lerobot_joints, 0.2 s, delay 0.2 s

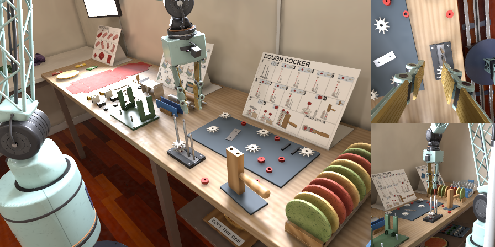R joints 32 14 119 1 47 -105, 520 -305 232, 0 1 -100, -95 31 0, 36. Torso joints 88. Camera -23 -1017 672, 50 71 -50, 76 -63 -13
{"j1.pos": 32.1, "j2.pos": 14.1, "j3.pos": 118.6, "j4.pos": 0.7, "j5.pos": 47.5, "j6.pos": -104.6, "grip.pos": 20, "t1.pos": 88.0}

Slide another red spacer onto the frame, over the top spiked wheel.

{"j1.pos": 35.9, "j2.pos": 22.8, "j3.pos": 114.5, "j4.pos": -0.1, "j5.pos": 42.5, "j6.pos": -107.7, "grip.pos": 20, "t1.pos": 88.0}
